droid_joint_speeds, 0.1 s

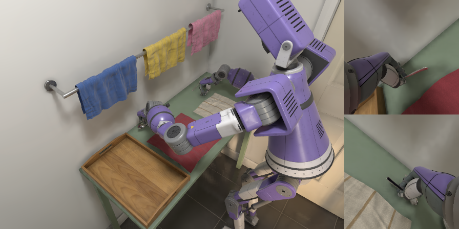R joints 36 25 -14 90 23 -63 8, 541 -245 17, 0 0 -100, 100 10 0, 0, tips 15 45 124, 23 53 125, 7 54 125, -10 43 57. L joints 72 40 -68 75 45 -46 32, 610 221 47, 0 0 -100, -99 14 0, 0, tips 15 -40 124, 24 -53 125, 6 -53 125, -10 -43 56. Torso joints 482. Base. Camera -116 832 972, 49 -55 -68, -76 -65 -2

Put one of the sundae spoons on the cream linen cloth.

[0.00, 0.00, 0.00, 0.00, 0.00, 0.00, 0.00, 0.96, -0.005, -0.104, 0.015, 0.014, 0.091, 0.010, 0.001, 0.074, 0.009, 0.000, -0.005, 0.025, 0.00, 0.00, 0.00, 0.00, 0.00, 0.00, 0.00, 1.00, 0.000, 0.000, 0.000, 0.000, 0.000, 0.000, 0.000, 0.000, 0.000, 0.000, 0.000, 0.000, 0.000, 0.000, 0.000, 0.00]
